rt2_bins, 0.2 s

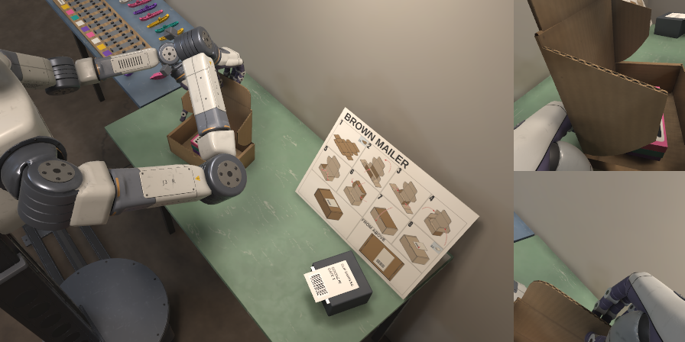R 604 0 1042, 1 0 -100, 98 19 1, 11, tips 15 34 124, 21 60 125, 4 59 125, -13 53 122, -28 57 110. L 563 86 837, -37 -34 -87, -68 73 0, 96, tips 15 12 123, 21 -104 125, 4 -107 125, -12 -107 122, -28 -104 102. Base. Camera 59 -784 1927, 38 45 -81, 76 -65 0

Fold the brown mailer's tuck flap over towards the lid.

0 128 128 128 128 128 128 246 128 130 128 128 125 128 128 126 128 128 127 128 128 126 128 128 128 128 128 128 128 0 128 128 128 128 128 128 128 128 128 128 128 128 128 128 128 128 128 128
